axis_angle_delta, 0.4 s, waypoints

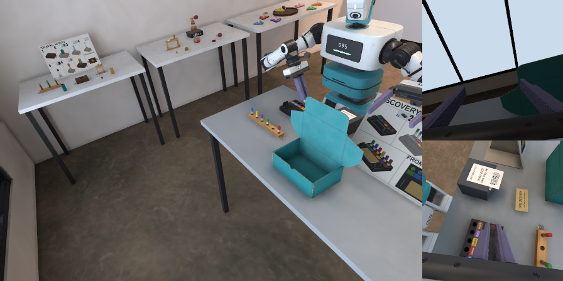R 369 -6 133, -3 45 -89, 100 8 0, 13. L 481 472 308, 97 3 -23, 0 -99 -12, 128. Base. Camera 1302 870 875, -31 -72 -61, -86 49 -14

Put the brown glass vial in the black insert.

right position: -5.8 1.0 -3.5; rotation: 0.03 0.23 0.97 1.5; gripper: 0.0
left position: 0.0 0.0 0.0
